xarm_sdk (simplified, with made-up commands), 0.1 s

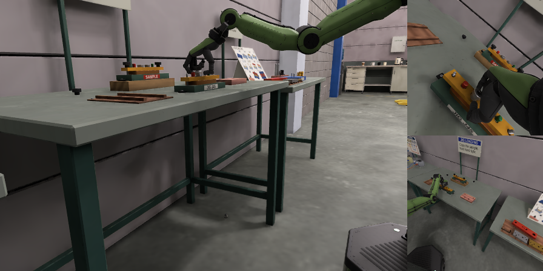R 722 -378 910, 2 0 -100, 87 -50 2, 17, tips 17 24 106, 17 70 108, 6 43 74, -10 40 66. Base. Camera 968 636 944, -24 -94 -24, -97 25 -2
arm.set_servo_cartesian([721.6, -378.4, 909.9, 178.9, -0.6, 60.0])
arm.set_gripper_position(154)
arm.move_thumb(16.8, 24.0, 106.0)
arm.move_index(16.9, 69.8, 107.8)
arm.move_middle(5.8, 43.1, 74.4)
arm.move_ring(-9.9, 40.4, 66.0)
base.move(0.0, 0.0, 0.0)

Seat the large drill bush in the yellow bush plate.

arm.set_servo_cartesian([722.5, -379.1, 912.6, 178.8, -0.6, 60.0])
arm.set_gripper_position(149)
arm.move_thumb(16.8, 23.7, 106.0)
arm.move_index(16.9, 68.1, 107.7)
arm.move_middle(5.8, 43.0, 74.5)
arm.move_ring(-9.9, 40.1, 65.6)
